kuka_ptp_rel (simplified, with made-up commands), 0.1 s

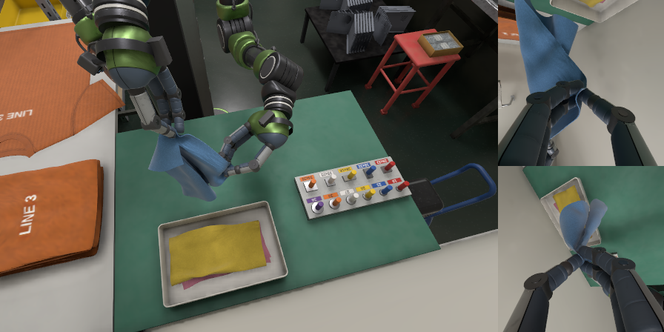R joints -33 35 115 -34 -100 -147, 595 29 377, 31 11 -95, -91 32 -26, 0, tips 0 -6 146, 12 6 148, -12 5 147. L joints 6 3 112 40 -43 -139, 634 111 265, 48 -84 -26, 87 48 7, 0, tips 0 4 147, 12 -5 147, -12 -7 148. Torso joints 636. Base. Camera 861 95 707, -45 11 -89, 24 97 0

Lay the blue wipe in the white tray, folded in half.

R: PTP_REL {A1 0.58, A2 -1.22, A3 1.06, A4 0.83, A5 0.63, A6 1.53}
L: PTP_REL {A1 0.32, A2 0.82, A3 1.40, A4 -2.05, A5 -2.41, A6 0.28}
